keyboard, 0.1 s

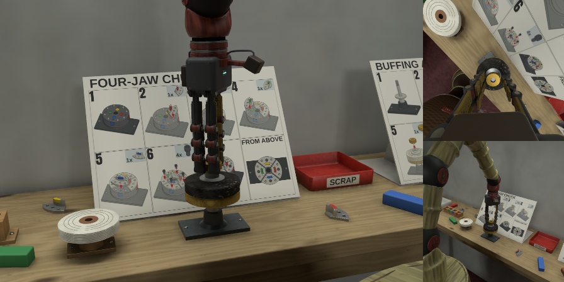R -5 245 794, 0 100 0, 36 0 93, 43. Camera 381, -1 26 97, 100 3 0

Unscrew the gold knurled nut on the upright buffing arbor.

> e11
